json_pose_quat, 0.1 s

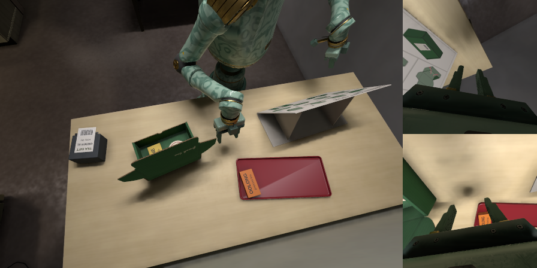R 218 -419 105, 20 -15 -97, 59 81 -1, 66. L 435 170 166, 40 22 -89, -7 97 21, 30. Base. Camera 279 -735 853, -20 33 -92, 83 56 2
{"right": {"position": [0.218, -0.419, 0.105], "rotation": [0.117, 0.308, 0.943, -0.042], "gripper": 0.066}, "left": {"position": [0.435, 0.170, 0.166], "rotation": [0.207, -0.014, 0.972, 0.112], "gripper": 0.030}, "base": [0.000, 0.000, 0.000]}

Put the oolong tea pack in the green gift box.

{"right": {"position": [0.278, -0.436, 0.096], "rotation": [0.117, 0.317, 0.940, -0.043]}, "left": {"position": [0.436, 0.170, 0.166]}}
